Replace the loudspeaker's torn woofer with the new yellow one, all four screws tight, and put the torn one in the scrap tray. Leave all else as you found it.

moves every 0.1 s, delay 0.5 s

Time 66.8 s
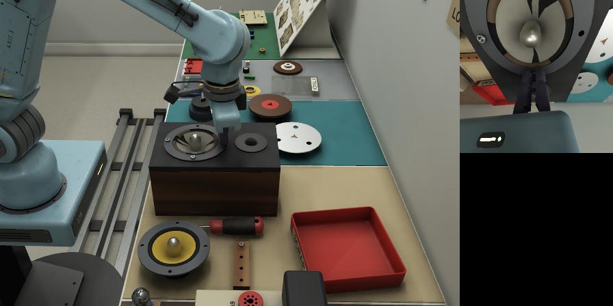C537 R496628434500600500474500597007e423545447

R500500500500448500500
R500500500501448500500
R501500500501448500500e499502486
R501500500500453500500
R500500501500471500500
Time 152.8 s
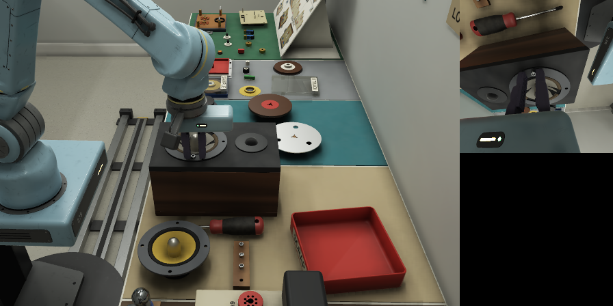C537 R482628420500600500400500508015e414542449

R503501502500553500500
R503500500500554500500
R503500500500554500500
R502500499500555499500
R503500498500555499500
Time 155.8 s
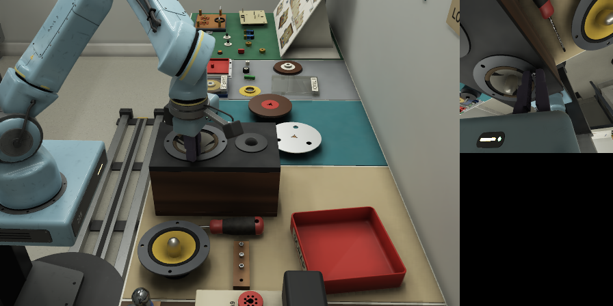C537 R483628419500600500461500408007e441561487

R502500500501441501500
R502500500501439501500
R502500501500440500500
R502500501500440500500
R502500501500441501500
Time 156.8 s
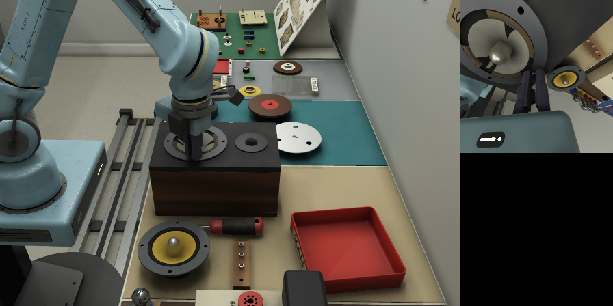C537 R484628420500600500582500443007e428548471

R501500501500444500500
R501500501500445500500
R501500500500446499500
R501500500500446499500
R501500500500446499500
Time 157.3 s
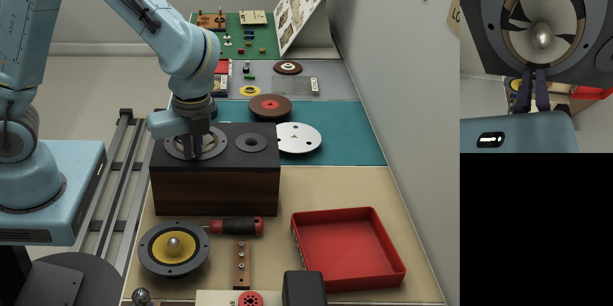C537 R484628421499600500588500548007e422544462

R501500500500447499500
R502500500500448499500
R502500500500448500500
R502500500500448500500
R502500500500448499500
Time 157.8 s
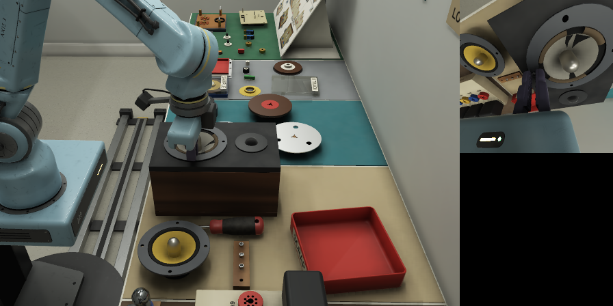C537 R483628421499600500505500600007e418543456

R502500500500449499500e498500497
R502500500501448499500
R502500500501448500500
R502500500501456500500
R502500501500476499500
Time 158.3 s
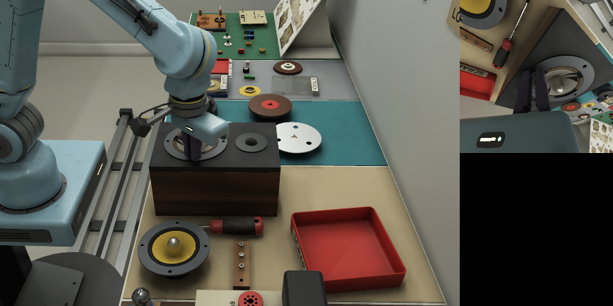C537 R482628421499600500420499560007e416542451

R502500501501493499508
hold
hold
hold
hold
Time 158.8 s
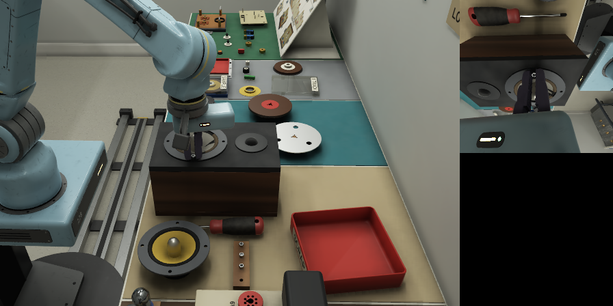C537 R482628420500600500403499478007e415542449

hold
R501500502500508500500
R500500502500517500500
R500500503500532499500
R500501503501546499500
R501501503501552499500
R501501503500553500500
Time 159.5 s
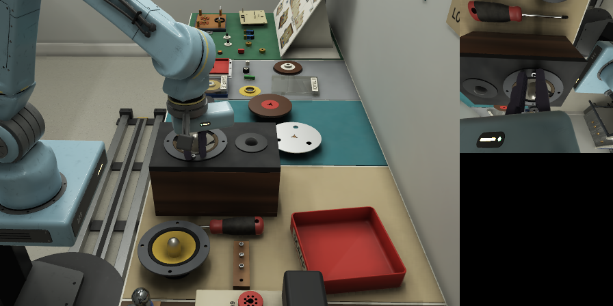C537 R482628420500600500403500476015e415542448

R502500503500553500500
R502500502500552500500
R502500501500552500500
R503500501500552500500e507502510
R503500500501551500500
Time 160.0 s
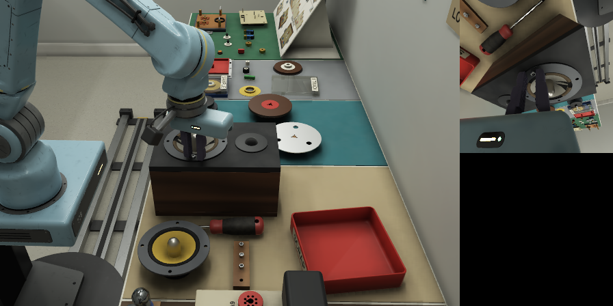C537 R482628421501600500411501546015e415542450

R503500500500553500500
R503500499500554500500
R503500500500555500500
R502501498500556500500
R502500497500557499500
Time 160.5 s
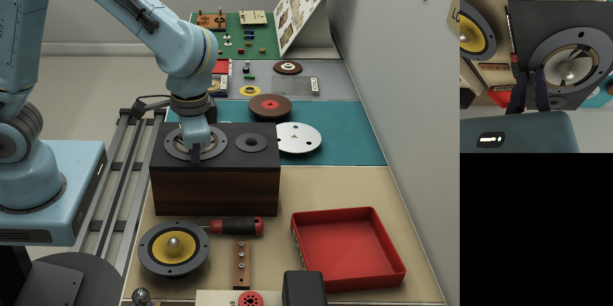C537 R484628422500600500487500599015e417542454

R502500498500557499500e509505514
R501500497500557500500
R500500497500558500500
R499500496500559500500
R499500497501560499500
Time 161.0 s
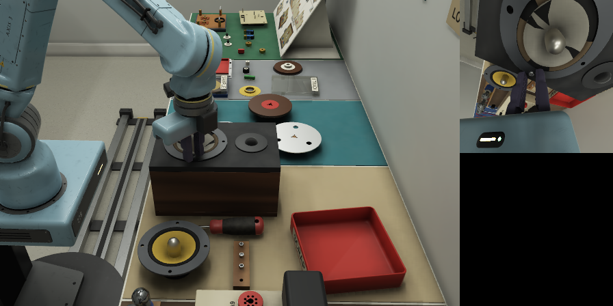C537 R485628421500600500578500562015e421544459

R499501497500560499500e514509521
R497500498500560500500
R497500499500558500500
R496500498500559499500
R497500500500557499500
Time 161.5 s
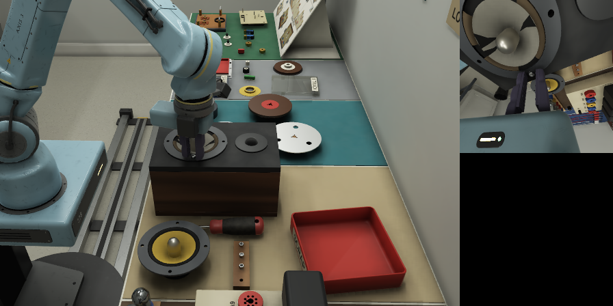C537 R485628420499600500592500460015e426547466

R498501502500550500500
R498501502500537500500
R499500501500518500500
R500500501500504500491
hold
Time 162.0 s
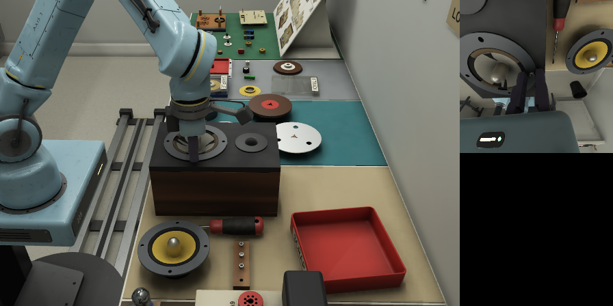C537 R484628419500600500504500400015e434553478

hold
hold
hold
R500500500500500500497
hold
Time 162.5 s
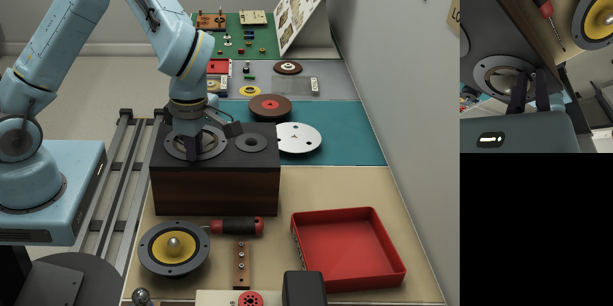C537 R483628419500600500461500408012e440559486

hold
R501500500500475500500
R502500500500450500500
R502500500501440501500
R502500500500441501500
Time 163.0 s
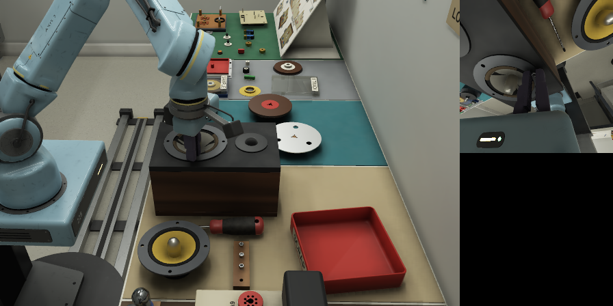C537 R483628419500600500461500408007e440559486

R502500501500440500500
R502500501500440500500
R502500501500440501500
R502500501500441501500e491494483
R502500501500442500500
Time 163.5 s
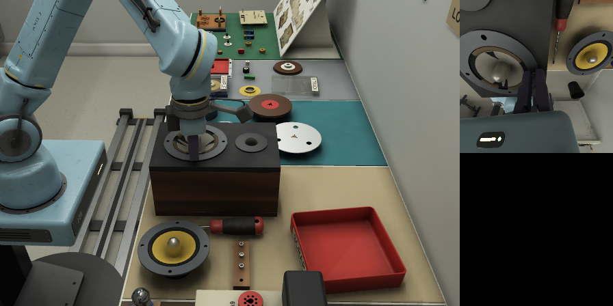C537 R484628419499600500529500404007e433553478

R502500501500443500500
R502500501500443500500
R502500501500443500500
R501500501500444500500
R501500501500444500500
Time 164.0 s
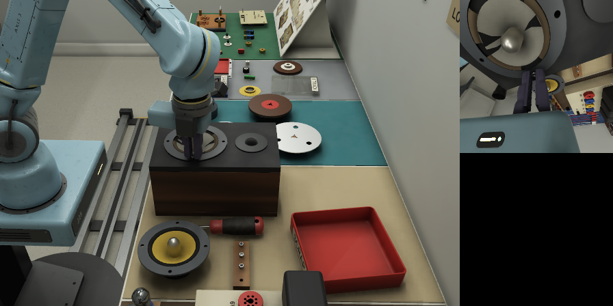C537 R484628420499600500599501483007e425546466

R501500501500445499500
R501500500500445499500
R501500500500447499500
R501500500499447499500
R501500500500448499500
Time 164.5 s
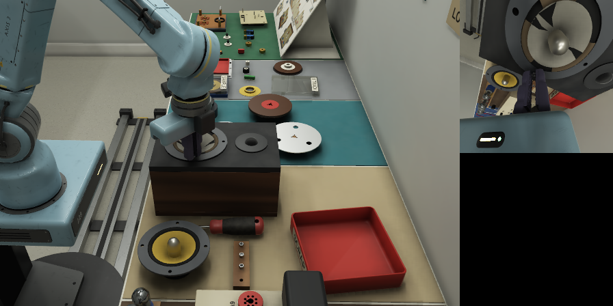C537 R484627421499600500563500577007e420544458

R501500500500448500500
R501500500500449500500e499500497
R502500500500448499500
R502500500500448499500
R502500500500447500500
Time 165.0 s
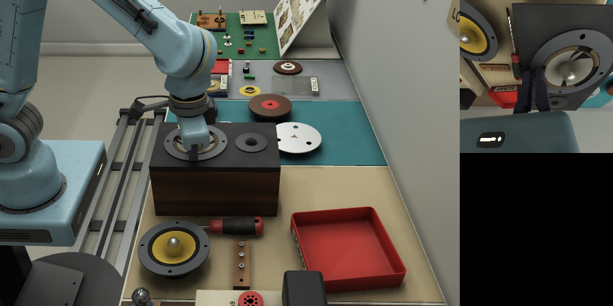C537 R483627421500600500468500595007e417542453

R502500500500448500500
R502500500501455500500
R502500500501474500500
R502500501501491499508
hold
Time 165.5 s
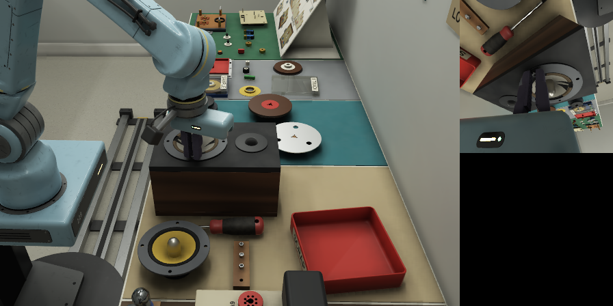C537 R482627420500600499404500528007e415542451

hold
hold
hold
hold
R501500501500508500500
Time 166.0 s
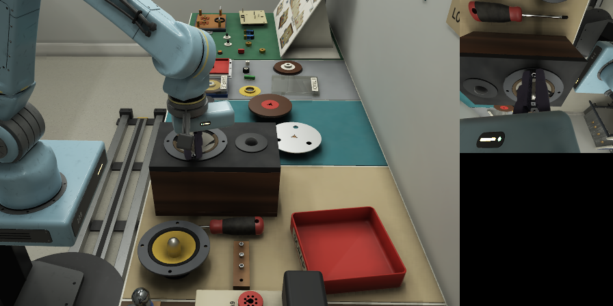C537 R482627420500600500403500475011e415542448

R500500502500517500500
R500500503501532499500
R500500504501545499500
R501501503501552500500
R501501503500553500500
R502500502500553500500
R502500502500552500500
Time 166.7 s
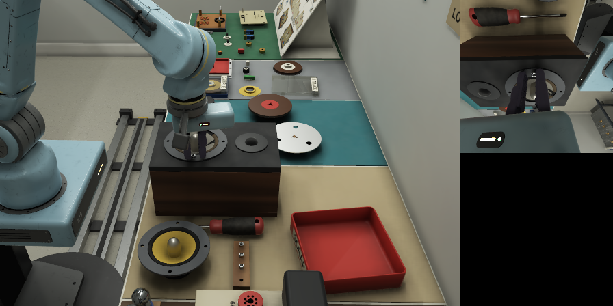C537 R482627420500600499401500486015e414542449

R502501501500552500500
R502500501500552500500e506502510
R503500501500552500500
R504500500500552500500
R503500499500553499500
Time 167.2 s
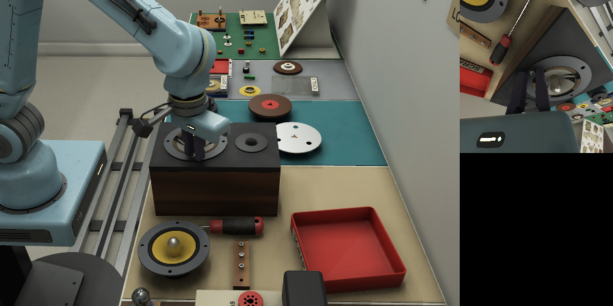C537 R483627421500600500428500570015e415542452

R502500499500554499500
R502500499500554500500
R502500498500554500500
R502501497500556500500e510504513
R501500497501557500500
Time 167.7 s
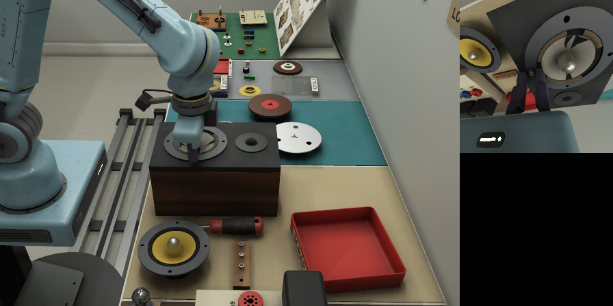C537 R484627422500600500518500598015e418543456

R501500497501558500500
R499500496500559499500
R499500497500560500500e511508519
R498500498500559500500
R498500498500559500500
